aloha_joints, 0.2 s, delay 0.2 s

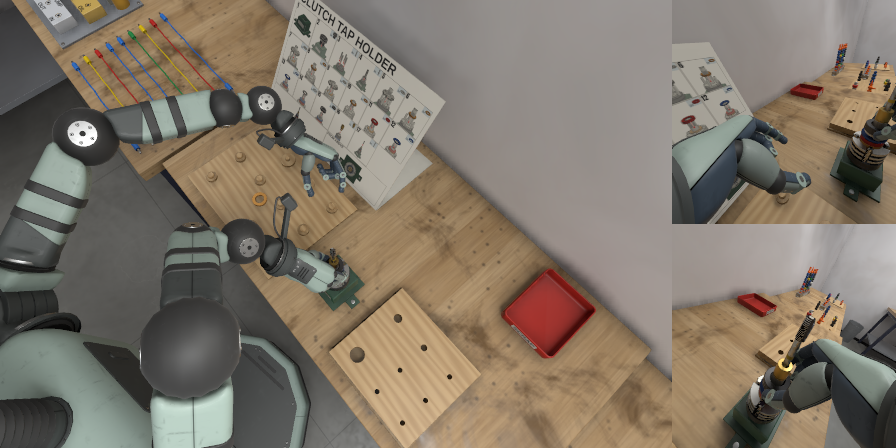R joints 143 -14 49 107 77 -27 107, 469 -103 133, 47 -3 -88, -6 -100 1, 18, tips 13 18 105, 13 63 105, 5 36 62, -8 34 55. L joints 110 21 50 64 -3 -51 -24, 583 9 137, -48 -52 -71, -73 68 0, 32, tips 13 -9 105, 13 -70 105, 5 -37 62, -9 -34 56. Torso joints 639. Base. Camera 325 -253 847, 28 26 -93, 63 -77 -3
[1.916, 0.366, 0.877, 1.112, -0.055, -0.895, -0.417, 0.39, 0.013, -0.009, 0.105, 0.013, -0.070, 0.105, 0.005, -0.037, 0.062, -0.009, -0.034, 0.056, 2.499, -0.245, 0.858, 1.863, 1.344, -0.475, 1.865, 0.23, 0.013, 0.018, 0.105, 0.013, 0.063, 0.105, 0.005, 0.036, 0.062, -0.008, 0.034, 0.055, 0.639, 0.000, 0.000, 0.000]

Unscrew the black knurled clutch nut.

[1.917, 0.366, 0.876, 1.114, -0.054, -0.893, -0.417, 0.40, 0.013, -0.009, 0.105, 0.012, -0.070, 0.106, 0.005, -0.037, 0.062, -0.009, -0.034, 0.056, 2.611, 0.026, 0.855, 2.249, 1.105, 0.020, 1.545, 0.02, 0.013, 0.029, 0.102, 0.014, 0.050, 0.103, 0.005, 0.036, 0.058, -0.008, 0.034, 0.052, 0.639, 0.000, 0.000, 0.000]
